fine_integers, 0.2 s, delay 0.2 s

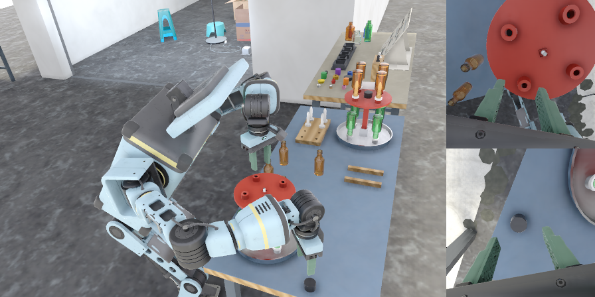R 611 -296 115, 0 0 -100, -50 86 0, 60. L 435 -72 283, -1 0 -100, -60 -80 0, 44. Base. Camera 701 -1032 995, -32 78 -54, 94 31 -11
61111,-29611,11475,8211,-30316,-8,6037,43484,-7180,28347,29797,-9877,-83,4444,0,0,0

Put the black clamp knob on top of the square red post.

62539,-29614,6577,9960,-29912,80,6037,43480,-7166,28350,29793,-9875,-89,4444,-8,5,1
